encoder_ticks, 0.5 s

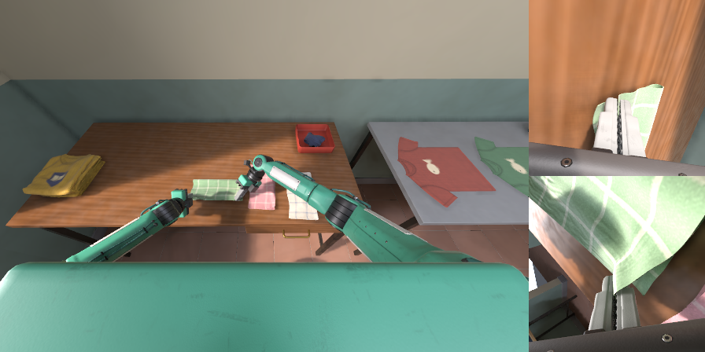R joints 42 2 -62 56 84 -75 1, 527 125 803, -40 58 -71, 40 -58 -71, 2. L joints 2 51 -38 106 1 -43 -31, 536 351 800, 72 0 -69, 69 0 72, 2. Torso joints 757. Base. Head 0 54. Camera 128 2 1538, 58 0 -81, 0 -100 0
2531,2075,1347,2690,3002,1190,2061,2,2072,2632,1614,3255,2060,1561,1701,2,757,0,0,2048,2048,2666

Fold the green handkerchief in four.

2531,2076,1346,2697,3000,1190,2069,12,2078,2633,1613,3256,2067,1559,1698,12,757,0,0,2048,2048,2667
